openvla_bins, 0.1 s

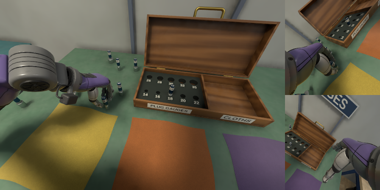R 390 -124 85, 0 66 75, 15 -74 65, 96, tips 15 -12 123, 21 106 124, 4 106 125, -13 107 122. L -138 21 423, 0 66 75, -57 62 -54, 21, tips 15 -28 124, 21 -63 126, 4 -63 125, -12 -63 122. Base. Head 9 49. Camera 384, 0 -66 -75

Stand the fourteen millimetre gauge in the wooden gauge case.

128 128 128 128 128 128 255 128 128 128 128 128 128 128 128 128 128 128 128 128 128 128 128 128 128 33 128 127 128 128 129 128 128 129 128 128 129 128 128 128 128 128 128
